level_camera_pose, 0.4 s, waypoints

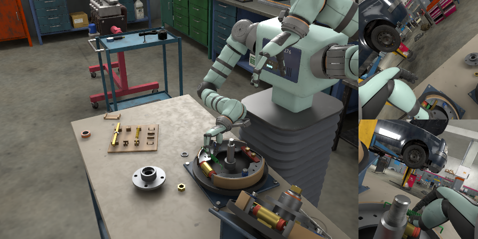R 91 703 929, -15 79 -59, -83 -42 -37, 2, tips 13 28 104, 15 48 105, 5 38 52. L 215 335 755, 0 100 -1, 84 0 54, 81, tips 13 10 103, 18 -89 104, 3 -90 105. Base. Camera 814, -2 51 86, 100 3 0
R523676482485579441417458463002t500500500i500500500m500500500 L554584439500600499584500554081t500500500i500500500m500500500 B500500500

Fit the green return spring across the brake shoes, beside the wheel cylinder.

R526681480487579440418458462000t503515495i501484493m500500501
